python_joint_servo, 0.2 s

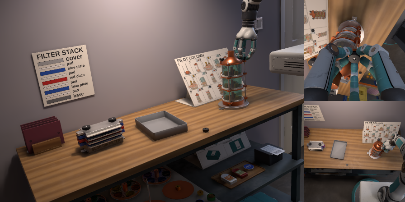R joints 10 16 121 12 41 -160, 513 -43 258, 7 13 -99, -77 63 2, 26, tips 0 -21 146, 20 -6 147, 12 17 146, -12 17 147, -20 -6 146. Torso joints 797. Base. Camera -537 1117 515, 84 -46 -28, -51 -85 -12
arm.servo_j([0.174, 0.274, 2.107, 0.215, 0.719, -2.787])
arm.gripper.move(0.026)
arm.move_thumb(0.000, -0.021, 0.146)
arm.move_index(0.020, -0.006, 0.147)
arm.move_middle(0.012, 0.017, 0.146)
arm.move_ring(-0.012, 0.017, 0.147)
arm.move_little(-0.020, -0.006, 0.146)
torso.move(0.797)
base.move(0.000, 0.000, 0.000)

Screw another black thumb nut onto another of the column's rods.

arm.servo_j([0.176, 0.275, 2.106, 0.219, 0.721, -2.511])
arm.gripper.move(0.006)
arm.move_thumb(0.000, -0.011, 0.141)
arm.move_index(0.006, -0.002, 0.139)
arm.move_middle(0.004, 0.005, 0.138)
arm.move_ring(-0.003, 0.005, 0.139)
arm.move_little(-0.006, -0.002, 0.138)
